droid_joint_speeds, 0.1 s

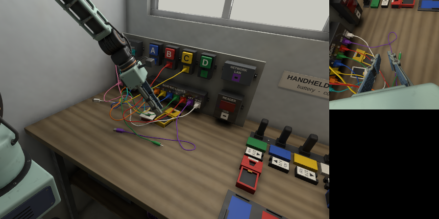R joints -47 39 -44 116 -18 24 90, 531 -53 929, 28 -50 -82, -88 -47 -1, 27. Torso joints 364. Base. Camera -11 -394 1307, 75 42 -52, 53 -84 8

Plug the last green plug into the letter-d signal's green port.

[0.04, 0.35, 0.00, 0.07, 0.41, 0.14, 0.54, 0.80, 0.000, 0.000, 0.000, 0.00]
